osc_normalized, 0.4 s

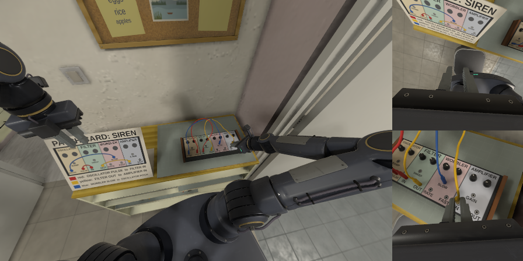R 346 -395 104, 61 20 -77, 32 -95 0, 10. L 374 205 430, 0 0 -100, 0 -100 0, 22. Base. Camera 42 -30 745, 58 -24 -77, -39 -92 0

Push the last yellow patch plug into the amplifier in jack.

[0.001, -0.009, -0.069, -0.028, -0.032, 0.042, 0.99, 0.001, -0.001, 0.000, 0.000, 0.000, 0.000, 0.61, 0.000, 0.000, 0.000]
